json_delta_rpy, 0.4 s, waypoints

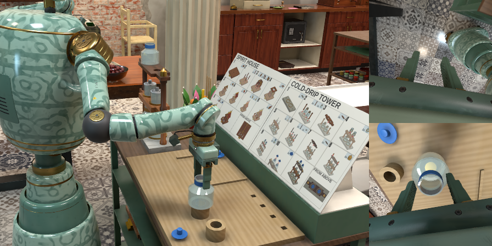R 128 -658 900, 1 -1 -100, 46 89 0, 58. L 372 398 1085, 0 0 -100, -41 -91 0, 41. Base. Camera -728 -1352 1520, 69 62 -37, 68 -74 2

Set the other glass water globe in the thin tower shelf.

{"right": {"position": {"x": 0.0, "y": 0.0, "z": 0.2}, "rotation": {"roll": -0.4, "pitch": -0.3, "yaw": 0.0}, "grip": 0.32}, "left": {"position": {"x": 0.1, "y": 0.0, "z": 0.1}}, "base": {"forward": -0.1, "left": -0.2, "turn_left": 0.0}}
